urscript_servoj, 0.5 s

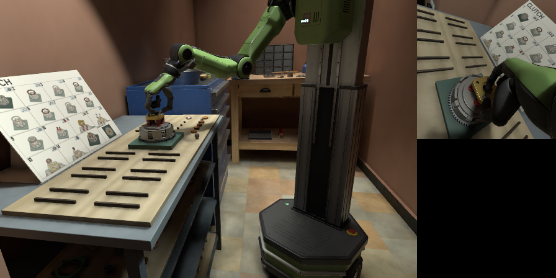R joints 40 6 69 -72 8, 691 -224 931, 0 0 -100, 98 -18 0, 6, tips 16 31 106, 21 61 108, 7 44 72, -10 41 62. Torso joints 761. Base. Camera 1144 553 1121, -62 -72 -31, -75 66 -5
servoj([0.6934, 0.1087, 1.1995, -1.2574, 0.1451])
rq_move(240)
set_thumb([0.016, 0.031, 0.106])
set_index([0.021, 0.061, 0.108])
set_middle([0.007, 0.044, 0.072])
set_ring([-0.010, 0.041, 0.062])
set_torso([0.761])
set_base([0.000, 0.000, 0.0000])

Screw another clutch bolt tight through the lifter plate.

servoj([0.6944, 0.1093, 1.1968, -1.2564, 0.1450])
rq_move(246)
set_thumb([0.018, 0.032, 0.106])
set_index([0.019, 0.054, 0.108])
set_middle([0.006, 0.044, 0.074])
set_ring([-0.010, 0.040, 0.066])
set_base([0.000, 0.000, 0.0001])
